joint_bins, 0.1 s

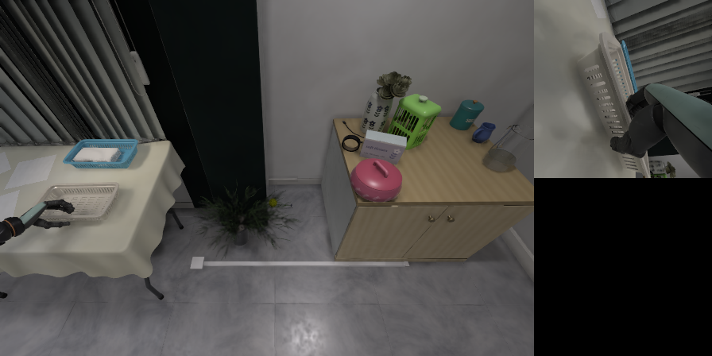R joints -13 -26 117 34 -28 -42, 359 -78 141, 33 -55 -77, 95 21 25, 33, tips 15 22 125, 23 71 126, 5 71 126, -13 71 122, -33 71 109. Torso joints 270. Base. Camera -116 -885 895, 67 5 -74, 4 -100 -3

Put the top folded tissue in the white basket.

127 127 138 131 120 122 120 128 126 128 128 130 128 128 130 128 128 130 128 128 130 128 128 128 128 128
